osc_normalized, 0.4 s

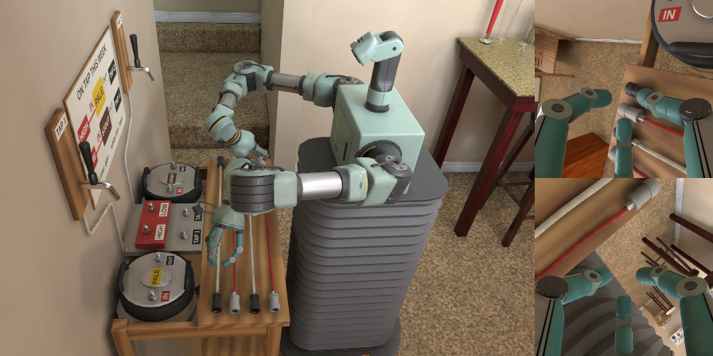R 326 -212 131, -58 -30 -76, -67 -36 65, 31, tips 0 -24 147, 20 11 146, -20 11 146. L 471 245 128, 30 65 -70, 63 -68 -36, 31, tips 0 24 147, 20 -12 147, -20 -12 146. Base. Camera 440 1029 1045, -9 -77 -63, -100 8 4

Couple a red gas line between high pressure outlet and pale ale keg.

[0.161, -0.246, -0.244, -0.346, -0.239, 0.155, 0.56, 0.000, 0.000, 0.000, 0.000, 0.000, 0.000, 0.000, 0.000, 0.000, -0.071, 0.033, -0.134, 0.097, -0.034, 0.209, 0.56, 0.000, 0.000, 0.000, 0.000, 0.000, 0.000, 0.000, 0.000, 0.000, 0.000, 0.000, 0.000]
